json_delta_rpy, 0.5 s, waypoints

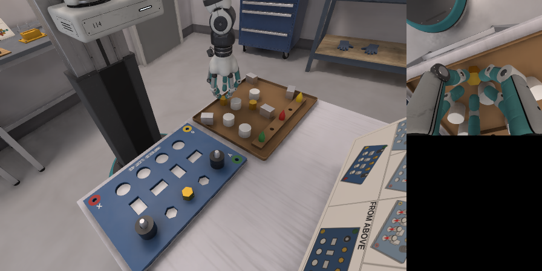R 453 201 61, 0 -1 -100, 97 25 0, 34, tips 0 -25 146, 24 -8 146, 14 20 146, -15 20 146, -24 -8 147. Camera 874 -326 513, -51 48 -71, 74 67 -8

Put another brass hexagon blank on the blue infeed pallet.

{"arm": {"position": {"x": -1.6, "y": -1.2, "z": -28.1}, "rotation": {"roll": 0.3, "pitch": 0.0, "yaw": -0.5}, "thumb": {"thumb_x": 0.0, "thumb_y": 0.4, "thumb_z": 0.2}, "index": {"index_x": -0.5, "index_y": -0.2, "index_z": 0.3}, "middle": {"middle_x": 0.1, "middle_y": 0.3, "middle_z": 0.1}, "ring": {"ring_x": 0.9, "ring_y": -0.4, "ring_z": -0.7}, "little": {"little_x": 0.1, "little_y": 0.1, "little_z": 0.0}}}
